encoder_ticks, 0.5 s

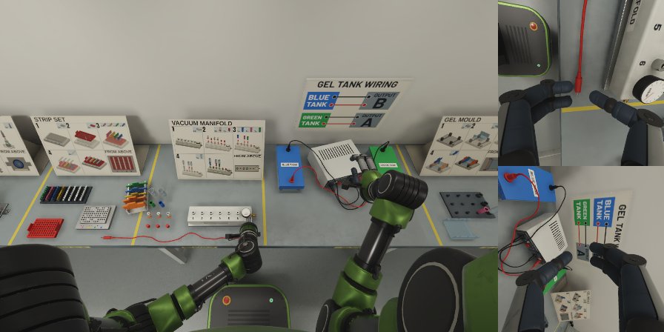R joints 26 -9 135 8 -103 -24, 499 -349 1210, 90 -1 -44, 44 6 89, 25, tips 0 -22 145, 12 21 146, -12 21 146. L joints -54 -14 91 -52 -54 -103, 358 1 891, 21 0 -98, 98 0 21, 22, tips 0 20 130, 12 -19 131, -12 -19 131. Torso joints 836. Base. Head 0 57. Camera 102 -1 1828, 54 0 -84, 0 -100 0
2341,1944,3587,2137,873,1774,25,0,-22,145,12,21,146,-12,21,146,1435,1890,3087,1455,1432,877,22,0,20,130,12,-19,131,-12,-19,131,836,0,0,2048,2048,2700

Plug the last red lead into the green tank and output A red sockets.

2341,1943,3587,2137,873,1775,26,0,-22,145,12,21,147,-12,21,146,1481,1930,3005,1534,1474,823,22,0,20,130,12,-19,131,-12,-19,131,836,0,0,2048,2049,2700
